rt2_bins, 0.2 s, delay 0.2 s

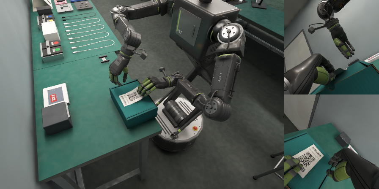R 493 27 131, -8 -2 -100, 98 20 -8, 14, tips 15 33 125, 21 61 125, 4 61 125, -12 62 122, -27 64 109. L 428 107 104, 88 -2 -47, -47 -5 -88, 0, tips 15 -41 123, 20 -52 124, 4 -53 124, -12 -53 120, -28 -52 110. Base. Camera 702 618 727, -33 -58 -75, -88 47 1

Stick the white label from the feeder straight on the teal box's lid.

0 139 148 126 131 115 126 218 128 128 128 128 128 128 128 128 128 128 128 128 128 128 128 128 128 128 128 128 128 255 128 128 128 128 128 128 128 128 128 128 128 128 128 128 128 128 128 128
